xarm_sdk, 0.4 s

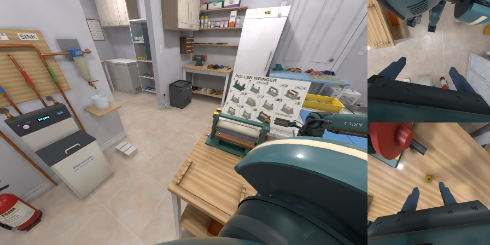R 80 -680 87, 0 0 -100, -38 -92 0, 50. L 260 124 447, 0 0 -100, 0 100 0, 110. Base. Head -39 34. Camera 98 -55 544, 64 -51 -57, -62 -78 0
right.set_servo_cartesian([80.0, -679.7, 87.3, 179.8, -0.3, -22.6])
right.set_gripper_position(388)
left.set_servo_cartesian([260.2, 124.0, 447.4, -179.9, 0.0, -180.0])
left.set_gripper_position(850)
base.move(0.0, 0.0, 0.0)
head.move(-38.6, 34.5)

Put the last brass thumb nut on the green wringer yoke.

right.set_servo_cartesian([80.0, -679.7, 74.6, 179.7, -0.4, -22.7])
left.set_servo_cartesian([260.2, 124.1, 447.3, -179.9, 0.0, -180.0])
